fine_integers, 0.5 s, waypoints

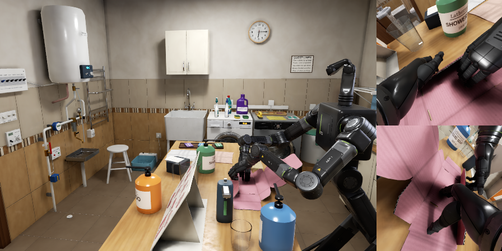R 451 -104 875, 1 4 -100, -1 100 4, 96, tips 14 -13 123, 21 106 124, 5 106 126, -12 107 122, -27 103 103. L 489 19 913, -12 -25 -96, -98 15 8, 0, tips 64 -96 80, 23 -80 104, 5 -84 111, -13 -79 105, -32 -66 90. Base. Camera 589 1383 1537, 15 -96 -23, -99 -15 -1
45127,-10414,87480,-181,31315,648,9600,1382,-1320,12257,2109,10570,12422,480,10568,12571,-1210,10690,12150,-2739,10305,10293,48938,1877,91283,18890,-21784,1572,0,6414,-9584,7952,2282,-7964,10439,495,-8430,11131,-1320,-7858,10536,-3152,-6610,9003,0,0,0

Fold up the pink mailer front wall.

44999,-10575,86182,-201,31418,240,9600,1621,-1016,12360,2112,10562,12425,103,10680,12706,-1256,10666,12164,-2780,10405,10279,55096,3917,92116,17755,-23067,909,0,6405,-9587,7990,2288,-8015,10504,498,-8417,11126,-1320,-7823,10536,-3154,-6836,9032,5,-51,2
